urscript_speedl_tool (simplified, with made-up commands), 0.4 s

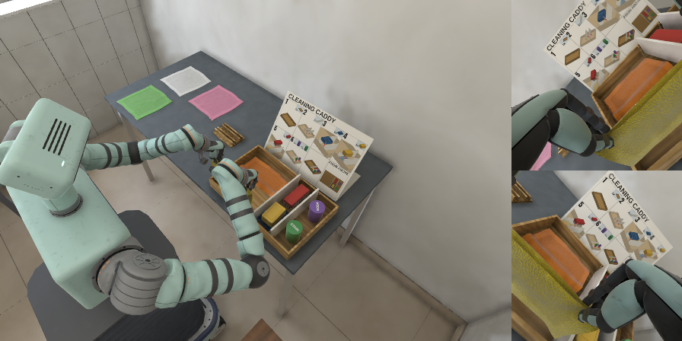R -25 875 624, 0 100 0, 73 0 69, 2, tips 13 22 104, 18 37 104, 4 36 104. L -145 874 751, 0 100 0, -73 0 -69, 3, tips 13 -26 105, 18 -41 105, 3 -42 106. Base. Camera 1858, 0 78 62, 100 0 0

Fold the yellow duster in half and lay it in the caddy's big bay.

right: speedl(in_tool([0.003, 0.000, 0.000, 0.00, 0.00, 0.00]), a=5)
right: rq_move(255)
right: set_thumb([0.000, 0.000, 0.000])
right: set_index([0.000, 0.000, 0.000])
right: set_middle([0.000, 0.000, 0.000])
left: speedl(in_tool([-0.003, 0.000, 0.000, 0.00, 0.00, 0.00]), a=5)
left: rq_move(255)
left: set_thumb([0.000, 0.000, 0.000])
left: set_index([0.000, 0.000, 0.000])
left: set_middle([0.000, 0.000, 0.000])
set_base([0.001, 0.001, 0.000])
